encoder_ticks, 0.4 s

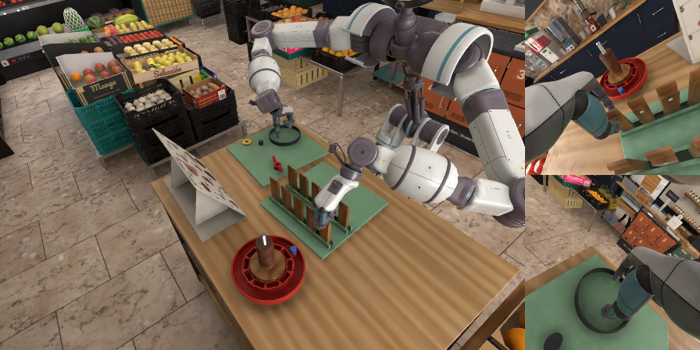R joints 101 67 -98 125 102 -104 -135, 407 -336 913, -1 0 -100, -97 -26 1, 43, tips 21 14 154, 21 101 155, 8 54 93. L joints 68 54 -49 124 35 -89 63, 674 239 989, 5 1 -100, -98 -17 -5, 12, tips 21 -35 153, 23 -81 155, 8 -54 93. Torso joints 484. Base. Camera 1136 698 1806, -36 -64 -68, -82 56 -10
3194,2810,929,3470,3203,861,517,43,21,14,154,21,101,155,8,54,93,2823,2664,1496,3461,2441,1038,2767,12,21,-35,153,23,-81,155,8,-54,93,484,0,0,2048

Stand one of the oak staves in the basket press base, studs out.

3194,2810,929,3470,3203,861,517,43,21,14,154,22,101,155,8,54,93,2814,2665,1493,3459,2431,1047,2769,11,21,-36,153,23,-79,155,8,-54,93,484,0,0,2048
